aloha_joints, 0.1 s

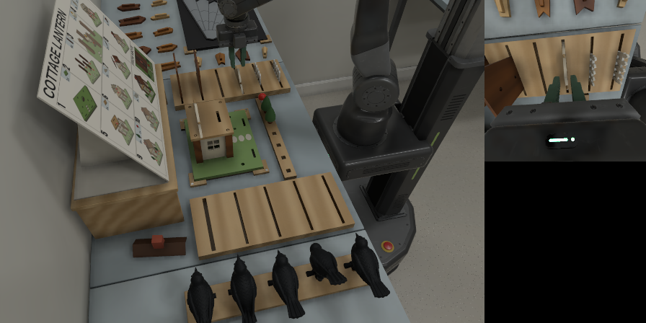R joints 21 21 98 0 61 68, 406 -205 85, 0 0 -100, -100 -2 0, 20. Torso joints 326. Base. Camera 569 724 763, -11 -62 -77, -98 20 -2
[0.372, 0.359, 1.713, 0.001, 1.066, 1.179, 0.18, 0.326, 0.000, 0.000, 0.000]

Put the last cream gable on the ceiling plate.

[0.372, 0.377, 1.731, 0.001, 1.032, 1.180, 0.18, 0.326, 0.000, 0.000, 0.000]
